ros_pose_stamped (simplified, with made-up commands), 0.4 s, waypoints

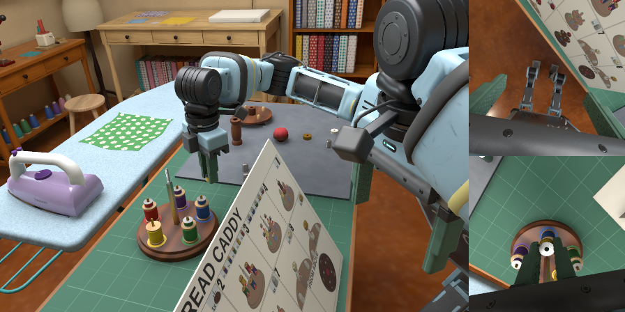R 471 -374 134, 0 0 -100, -26 97 0, 19. L 362 53 299, 0 0 -100, 0 -100 0, 110. Base. Camera 618 301 592, -25 -82 -52, -94 33 -7
right_pose: {position: {x: 0.4713, y: -0.3742, z: 0.1342}, orientation: {x: -0.129, y: 0.992, z: 0.001, w: 0.001}}
right_gripper: {position: 0.0190}
left_pose: {position: {x: 0.3620, y: 0.0535, z: 0.2990}, orientation: {x: -1.000, y: -0.001, z: 0.000, w: 0.000}}
left_gripper: {position: 0.1100}
base: {forward: 0.0000, left: 0.0000, turn_left: 0.000}

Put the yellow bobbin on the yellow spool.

right_pose: {position: {x: 0.5836, y: -0.3324, z: 0.1364}, orientation: {x: -0.068, y: 0.998, z: 0.000, w: 0.002}}
right_gripper: {position: 0.0160}
left_pose: {position: {x: 0.3619, y: 0.0534, z: 0.2990}, orientation: {x: -1.000, y: -0.001, z: 0.000, w: 0.000}}
base: {forward: -0.0001, left: 0.0000, turn_left: 0.000}
